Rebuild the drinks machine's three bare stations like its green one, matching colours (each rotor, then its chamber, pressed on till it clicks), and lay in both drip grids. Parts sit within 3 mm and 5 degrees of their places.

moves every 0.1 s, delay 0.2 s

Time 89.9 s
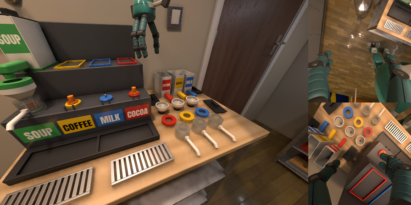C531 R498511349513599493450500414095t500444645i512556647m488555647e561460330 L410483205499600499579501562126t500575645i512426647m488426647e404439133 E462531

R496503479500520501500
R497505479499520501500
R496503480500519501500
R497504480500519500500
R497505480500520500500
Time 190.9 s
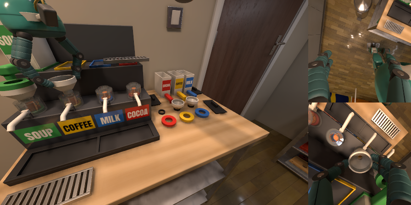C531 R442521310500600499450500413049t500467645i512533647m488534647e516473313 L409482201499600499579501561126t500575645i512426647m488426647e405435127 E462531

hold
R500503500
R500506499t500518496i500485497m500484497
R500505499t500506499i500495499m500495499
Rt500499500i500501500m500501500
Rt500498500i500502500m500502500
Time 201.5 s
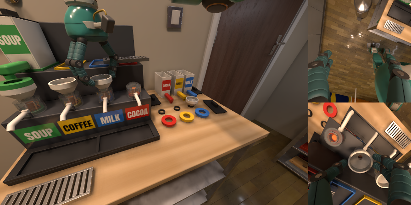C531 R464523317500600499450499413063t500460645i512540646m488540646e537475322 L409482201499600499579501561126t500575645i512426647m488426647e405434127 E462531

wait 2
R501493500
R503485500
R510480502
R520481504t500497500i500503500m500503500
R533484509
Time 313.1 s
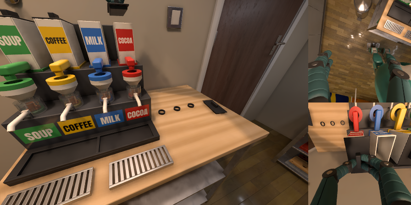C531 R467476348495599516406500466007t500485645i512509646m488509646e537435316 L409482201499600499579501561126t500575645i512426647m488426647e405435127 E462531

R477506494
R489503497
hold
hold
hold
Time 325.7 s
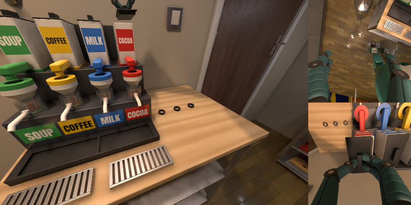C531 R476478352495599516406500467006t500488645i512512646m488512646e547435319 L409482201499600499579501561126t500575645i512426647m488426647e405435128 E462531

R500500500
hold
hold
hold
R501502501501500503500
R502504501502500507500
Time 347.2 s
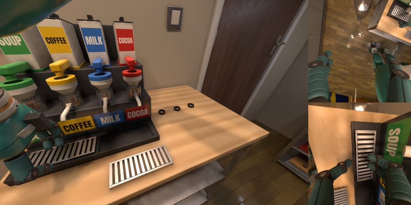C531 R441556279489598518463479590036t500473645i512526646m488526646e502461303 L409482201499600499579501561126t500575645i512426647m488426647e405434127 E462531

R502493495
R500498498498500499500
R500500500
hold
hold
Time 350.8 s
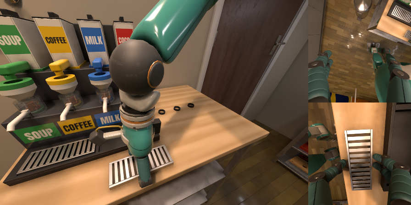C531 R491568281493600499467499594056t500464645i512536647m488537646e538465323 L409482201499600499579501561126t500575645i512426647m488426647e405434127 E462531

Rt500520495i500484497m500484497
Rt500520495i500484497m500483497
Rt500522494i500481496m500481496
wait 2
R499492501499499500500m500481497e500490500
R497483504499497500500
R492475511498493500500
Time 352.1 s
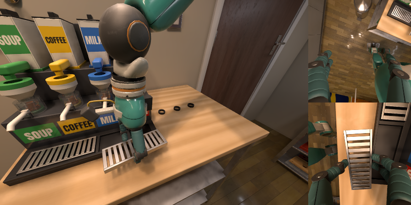C531 R487558288495600494453503588052t500466645i512535647m488535647e540455323 L409482201499600499579501561126t500575645i512426647m488426647e405434127 E462531

R494503509499496500500
R498500502500498500500
hold
hold
R500500500
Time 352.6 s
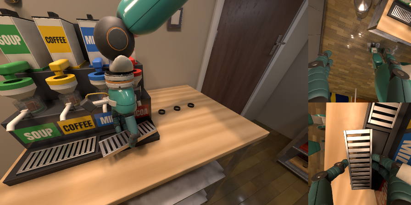C531 R482559296498600491442506581052t500466645i512535647m488535647e539457323 L409482201499600499579501561126t500575645i512426647m488426647e405434127 E462531

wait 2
R499503500501501499500
R499507499501501497500
R499508499e490503497
R500507500
R500504500501500500500
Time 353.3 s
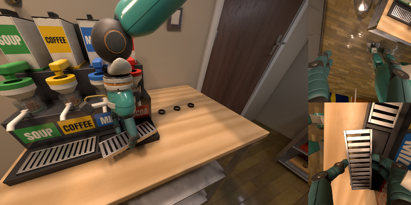C531 R481561296501600492442507581052t500466645i512535647m488535647e536458322 L409482201499600499579501561126t500575645i512426647m488426647e405434127 E462531

Rt500517496i500486497m500486497
R500500500t500506499i500495499m500495499
Rt500499500i500501500m500501500
Rt500498500i500502500m500502500
Rt500497500i500503500m500503500
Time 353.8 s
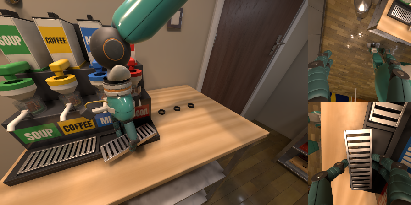C531 R481563296501600493442506582054t500465645i512535647m488536647e535459322 L409482201499600499579501561126t500575645i512426647m488426647e405434127 E462531

Rt500497500i500503500m500503500
hold
Rt500498500
hold
hold
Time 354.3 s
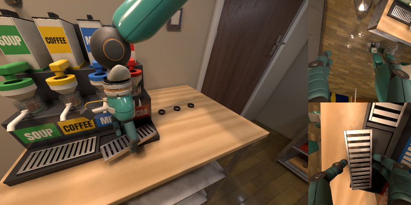C531 R481563296501600493442506582062t500460645i512539647m488539647e535459322 L409482201499600499579501561126t500575645i512426647m488426647e405434127 E462531

R501497498506500505500
R503495496513501509500
R503494495515502510500t500506500i500496500m500496500
R503496496514502510500t500503500i500497500m500497500
R501497498512503509500t500500501i500499500m500499500
R500498500510504507500t500506499i500495499m500495499
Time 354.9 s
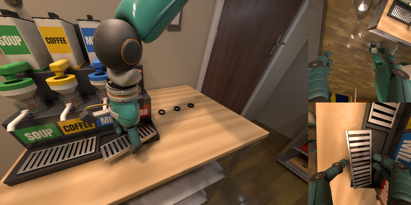C531 R482561294487598513445482581057t500463645i512537647m488537647e536456322 L409482201499600499579501561126t500575645i512426647m488426647e405434127 E462531

R499498502507504505500t500503500i500497500m500497500
R498499504504504503500t500504500i500495500m500495500
R498500504t500505500i500496500m500496500
Rt500514497i500491498m500491498
Rt500509498i500495499m500495499
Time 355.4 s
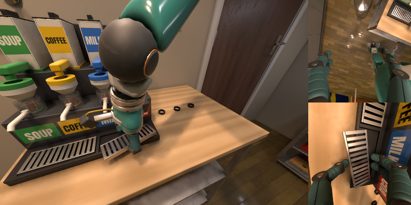C531 R482560296481595525452469582049t500467645i512532646m488532646e535459322 L409482201499600499579501561126t500575645i512426647m488426647e405434127 E462531

Rt500497501i500501501m500501501
Rt500491502
Rt500495502i500500501m500500501
R499500502500502500500t500500501i500499500
R498499504500503500500t500502500i500498500
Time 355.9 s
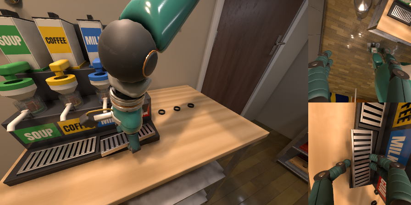C531 R482560296481595525452469582045t500468645i512530647m488530647e535459322 L409482201499600499579501561126t500575645i512426647m488426647e405434127 E462531

R497499505500504500500t500502500i500498500m500498500e497496499
R497499505500504500500t500508498i500493499m500494499
R497499505500504500500t500516495i500488497m500488497
R496499505500503500500t500521493i500485496m500485496
R497500505500503500500t500497501i500503501m500503501
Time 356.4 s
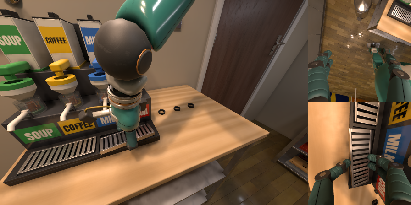C531 R480560298483595526458469585031t500475644i512523646m488523646e534458321 L409482201499600499579501561126t500575645i512426647m488426647e405434127 E462531

hold
Rt500488504
hold
hold
hold
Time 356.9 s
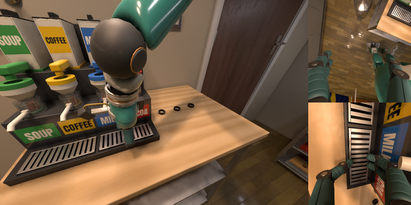C531 R480560299483595526460469586033t500475645i512525646m488525647e534458321 L409482201499600499579501561126t500575645i512426647m488426647e405434127 E462531

R502498495498500499500
R504495489496499498500
R505489485493499497500
R506485483491500496500
R504485486491500495500
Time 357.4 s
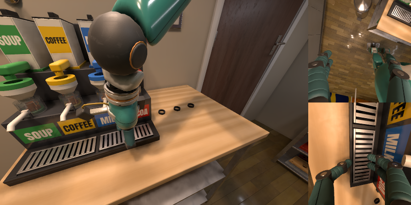C531 R481558295486597520458475588036t500473645i512526647m488526647e535456321 L409482201499600499579501561126t500575645i512426647m488426647e405434127 E462531

R503488490492499495500
R502493495495500497500
hold
R500499500499500500500
hold
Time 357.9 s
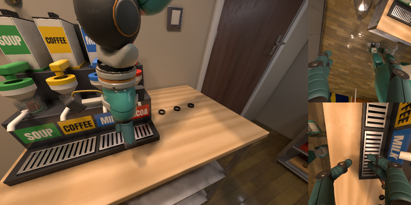C531 R483553290492599509457488590036t500473645i512526647m488526647e537452321 L409482201499600499579501561126t500575645i512426647m488426647e405434127 E462531

hold
hold
R503492500500497500500
R507482500500493499500e509482499
R512469499500488499500e516472497
R516461500500485498500
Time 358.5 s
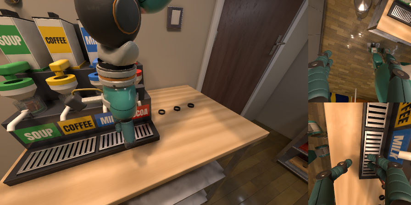C531 R483550291491599509454488588036t500473645i512526647m488526647e539448321 L409482201499600499579501561126t500575645i512426647m488426647e405434127 E462531

R518458501501482498500
R519460502500481497500
R519465504500481497500
R518471507500481497500
R518477509501481497500
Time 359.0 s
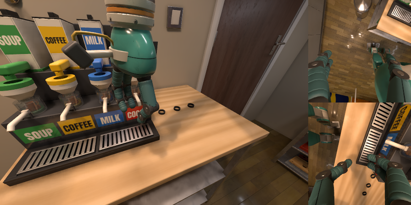C531 R492530291492600506430490570036t500473645i512526647m488526647e555434319 L409482201499600499579501561126t500575645i512426647m488426647e405434127 E462531

R518482511501480498500
R518488513501480498500
R518492515501481498500e526498495
R519495517501481498500
R521498518502480498500
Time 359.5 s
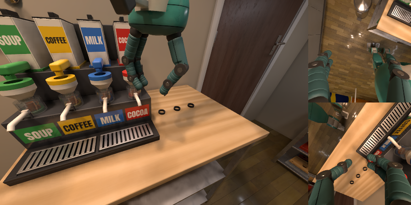C531 R502519296494600505409492541036t500473645i512526647m488526647e571431316 L409482201500600499579501561126t500575645i512426647m488426647e405434127 E462531

R526505520502480498500
R530513521502481498500
R530518518502481498500
R528521514502480498500
R523521509502480498500
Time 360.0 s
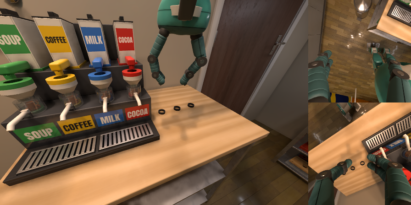C531 R517523311495600506400495506036t500473645i512526647m488526647e589437319 L410483205499600499579501562126t500575645i512426647m488426647e407435131 E462531

R519519506503481499500
R517517504503481499500
R517517503502481499500e512505494
R516516503502481499500e511503495
R514515503502481500500
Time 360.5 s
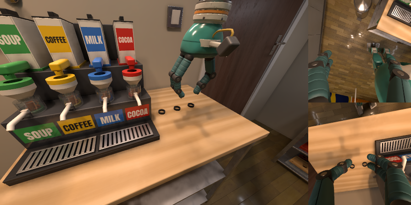C531 R528534315495600508405498469036t500473645i512526647m488526647e598442316 L410483205499600499579501562126t500575645i512426647m488426647e407435131 E462531

R513515502502482500500
R513514501502483499500
R509509501502487500500
R506506501501492500500
R503503500501496500500
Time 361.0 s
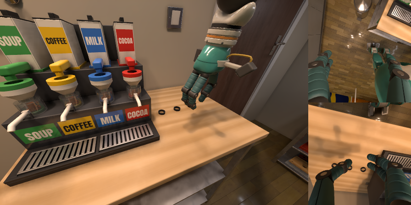C531 R535541311493599509420500440036t500473645i512526647m488526647e603444308 L409482201499600499579501561126t500575645i512426647m488426647e405435127 E462531

hold
hold
hold
hold
hold
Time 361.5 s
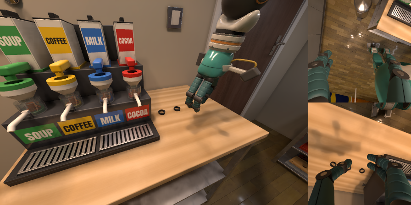C531 R536542311492599510423500436036t500473645i512526647m488526647e603444307 L409482201499600499579501561126t500575645i512426647m488426647e405435127 E462531

hold
hold
hold
hold
hold
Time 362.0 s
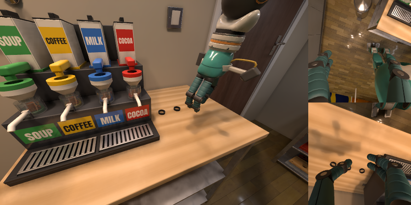C531 R536542311492599510423500436036t500473645i512526647m488526647e603444307 L409482201499600499579501561126t500575645i512426647m488426647e405435127 E462531

hold
hold
hold
hold
hold
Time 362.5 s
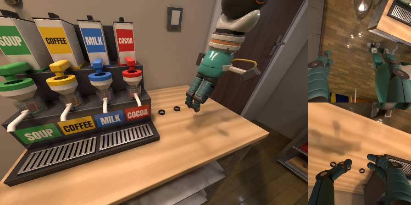C531 R536542311492599510423500436036t500473645i512526647m488526647e603444307 L409482201499600499579501561126t500575645i512426647m488426647e405435127 E462531

done
